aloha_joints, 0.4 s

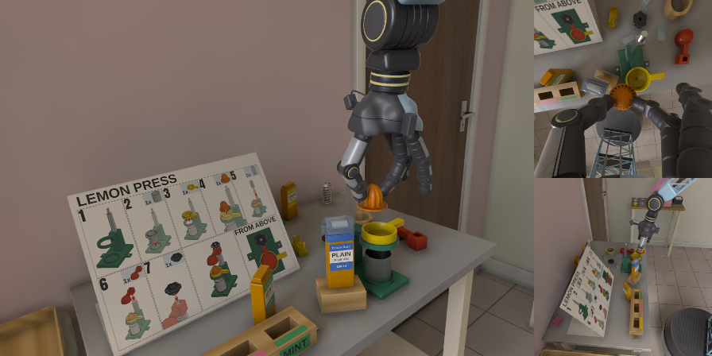R joints -6 15 0 122 2 33 87, 621 66 234, 17 3 -99, 14 -99 -1, 29, tips 0 -27 176, 30 96 176, 0 25 178, -30 95 176. Torso joints 556. Base. Camera 80 383 456, 93 -21 -30, -24 -97 -8
[-0.106, 0.269, 0.004, 2.128, 0.026, 0.576, 1.521, 0.19, 0.000, -0.027, 0.176, 0.030, 0.096, 0.176, 0.000, 0.025, 0.178, -0.030, 0.095, 0.176, 0.556, 0.000, 0.000, 0.000]

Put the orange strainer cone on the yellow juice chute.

[-0.213, 0.394, -0.155, 2.081, -0.005, 0.507, 1.943, 0.10, 0.000, -0.020, 0.174, 0.030, 0.096, 0.176, 0.000, 0.014, 0.175, -0.030, 0.095, 0.177, 0.556, 0.000, 0.000, 0.000]
